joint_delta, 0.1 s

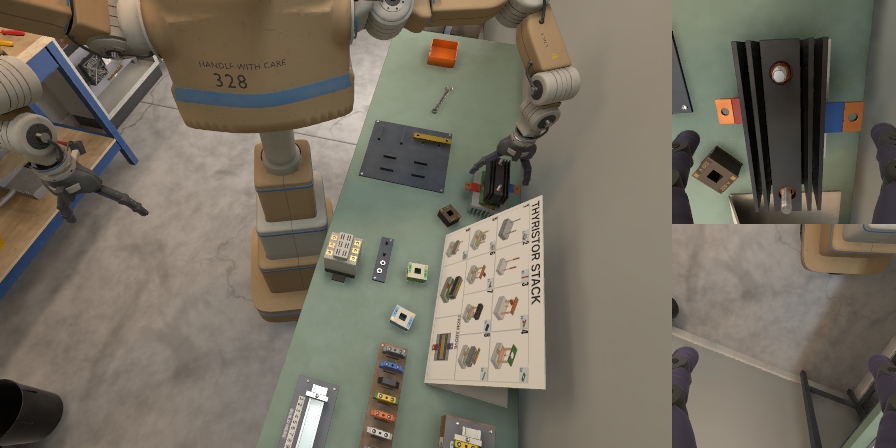R joints -32 140 24 126 -50 22 69, 314 -352 290, 0 0 -100, 0 100 0, 126, tips 0 -74 146, 0 74 147. L joints 52 96 -84 90 -58 4 -28, 184 628 112, -1 0 -100, 39 92 -1, 126, tips 0 75 146, 0 -74 147. Torso joints 668. Base. Camera 773 87 918, -51 6 -86, 12 99 -1

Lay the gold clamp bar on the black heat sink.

L504505508504488501499500t500499499i500500500 B500500500
